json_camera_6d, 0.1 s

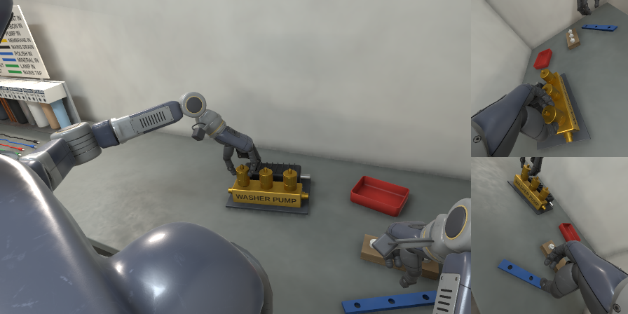R 302 209 561, 11 85 51, 0 -51 86, 27, tips 15 25 124, 23 67 126, 6 68 126, -10 41 66, -21 39 59. L 19 41 878, 10 86 51, -99 6 10, 30, tips 14 -25 124, 24 -69 125, 6 -70 125, -10 -41 63, -21 -39 57. Base. Camera 594, -11 -85 -51
{"right": {"position": [0.302, 0.209, 0.561], "rotation": [-0.994, 0.094, 0.054, -0.001, -0.512, 0.859], "gripper": 0.027, "thumb": [0.015, 0.025, 0.124], "index": [0.023, 0.067, 0.126], "middle": [0.006, 0.068, 0.126], "ring": [-0.010, 0.041, 0.066], "little": [-0.021, 0.039, 0.059]}, "left": {"position": [0.019, 0.041, 0.878], "rotation": [-0.061, 0.515, -0.855, -0.993, 0.057, 0.105], "gripper": 0.030, "thumb": [0.014, -0.025, 0.124], "index": [0.024, -0.069, 0.125], "middle": [0.006, -0.070, 0.125], "ring": [-0.010, -0.041, 0.063], "little": [-0.021, -0.039, 0.057]}, "base": [0.000, 0.000, 0.000]}

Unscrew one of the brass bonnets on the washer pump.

{"right": {"position": [0.303, 0.210, 0.561], "rotation": [-0.994, 0.093, 0.054, -0.001, -0.512, 0.859], "gripper": 0.028, "thumb": [0.015, 0.025, 0.124], "index": [0.023, 0.067, 0.126], "middle": [0.006, 0.068, 0.126], "ring": [-0.010, 0.041, 0.066], "little": [-0.021, 0.039, 0.059]}, "left": {"position": [0.021, 0.040, 0.876], "rotation": [0.294, 0.463, -0.836, -0.950, 0.240, -0.202], "gripper": 0.015, "thumb": [0.018, -0.049, 0.116], "index": [0.022, -0.057, 0.122], "middle": [0.006, -0.057, 0.120], "ring": [-0.010, -0.041, 0.061], "little": [-0.020, -0.040, 0.055]}, "base": [0.000, 0.000, 0.000]}
